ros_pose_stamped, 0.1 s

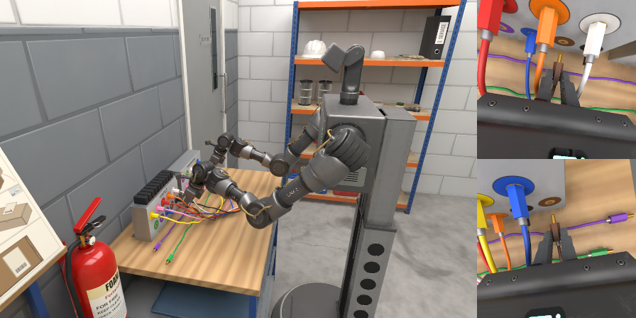R 688 -293 58, 47 -1 -88, -1 -100 0, 15. L 687 77 58, 48 -1 -88, -1 -100 0, 15. Base. Camera 209 1126 771, 20 -90 -40, -98 -22 0
right_pose: {position: {x: 0.6879, y: -0.2931, z: 0.0582}, orientation: {x: 0.971, y: -0.006, z: 0.240, w: 0.003}}
right_gripper: {position: 0.0149}
left_pose: {position: {x: 0.6870, y: 0.0766, z: 0.0582}, orientation: {x: 0.969, y: -0.006, z: 0.245, w: 0.002}}
left_gripper: {position: 0.0149}
base: {forward: 0.0000, left: 0.0000, turn_left: 0.000}

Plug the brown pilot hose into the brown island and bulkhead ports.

right_pose: {position: {x: 0.6956, y: -0.2932, z: 0.0569}, orientation: {x: 0.971, y: -0.006, z: 0.240, w: 0.003}}
right_gripper: {position: 0.0000}
left_pose: {position: {x: 0.6947, y: 0.0766, z: 0.0569}, orientation: {x: 0.969, y: -0.006, z: 0.245, w: 0.002}}
left_gripper: {position: 0.0000}
base: {forward: 0.0002, left: 0.0000, turn_left: 0.000}
